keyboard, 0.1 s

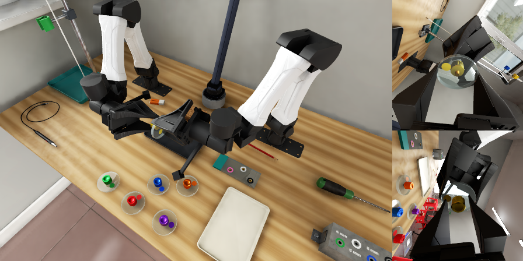R -120 456 406, 84 -1 -55, 17 -95 28, 40. L -104 454 385, -83 1 56, -21 -93 -30, 69. Camera 634, 0 77 64, 100 1 0

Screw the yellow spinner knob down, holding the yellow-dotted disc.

R> f1 k11 j7 x1 L> f2 i11 l7 x10
